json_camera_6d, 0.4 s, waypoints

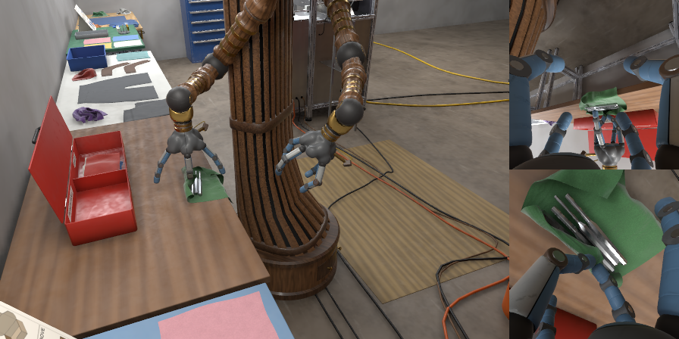R -230 19 1344, 3 86 51, 22 49 -84, 0, tips 0 -10 175, 116 0 177, 0 8 174, -116 0 177. L 137 10 1288, -52 64 56, 38 76 -53, 119, tips 0 70 179, 70 0 179, 0 -69 179, -69 0 179. Base. Camera 1599, -3 -86 -51
{"right": {"position": [-0.230, 0.019, 1.344], "rotation": [0.975, -0.138, 0.176, 0.222, 0.491, -0.843], "gripper": 0.000, "thumb": [0.000, -0.010, 0.175], "index": [0.116, 0.000, 0.177], "middle": [0.000, 0.008, 0.174], "ring": [-0.116, 0.000, 0.177]}, "left": {"position": [0.137, 0.010, 1.288], "rotation": [0.767, 0.064, 0.639, 0.376, 0.762, -0.527], "gripper": 0.119, "thumb": [0.000, 0.070, 0.179], "index": [0.070, 0.000, 0.179], "middle": [0.000, -0.069, 0.179], "ring": [-0.069, 0.000, 0.179]}, "base": [0.000, 0.000, 0.000]}

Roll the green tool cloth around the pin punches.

{"right": {"position": [-0.221, 0.018, 1.347], "rotation": [0.975, -0.140, 0.175, 0.222, 0.491, -0.843], "gripper": 0.000, "thumb": [0.000, 0.001, 0.168], "index": [0.117, 0.000, 0.176], "middle": [0.000, -0.010, 0.162], "ring": [-0.116, 0.000, 0.177]}, "left": {"position": [0.137, 0.009, 1.288], "rotation": [0.761, 0.060, 0.646, 0.383, 0.762, -0.522], "gripper": 0.119, "thumb": [0.000, 0.069, 0.179], "index": [0.069, 0.000, 0.179], "middle": [0.000, -0.070, 0.179], "ring": [-0.069, 0.000, 0.179]}, "base": [0.000, 0.000, 0.000]}
